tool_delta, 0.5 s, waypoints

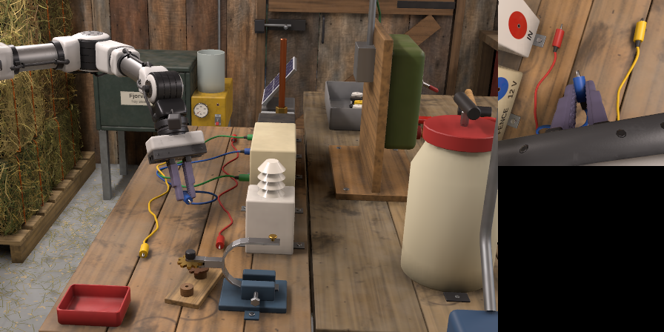R -121 533 1263, 22 86 -46, -91 1 -42, 14. Camera 605, 0 35 94, 100 -1 0

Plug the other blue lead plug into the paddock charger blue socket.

R484443501534500441486
